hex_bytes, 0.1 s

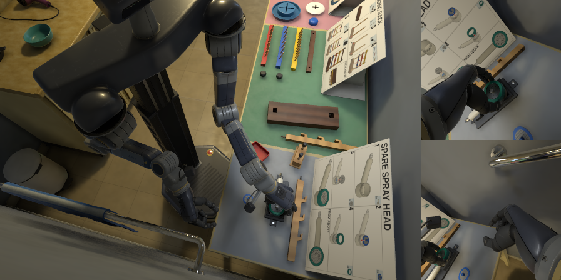R -56 850 147, 75 65 -14, -18 0 -98, 17, tips 15 24 124, 15 70 126, 6 43 74, -10 40 67, -22 39 59. L 170 954 198, 0 100 -1, -90 0 44, 52, tips 14 -12 124, 24 -79 125, 6 -79 125, -10 -41 56, -22 -41 51. Base. Camera 1009, -7 89 45, 100 8 0

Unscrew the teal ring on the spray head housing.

800800800800800800D188008008008008008008008008008008008008008008007FE7FE8098087FA54C9E3800800800800800800800800800800800800800800800800800800
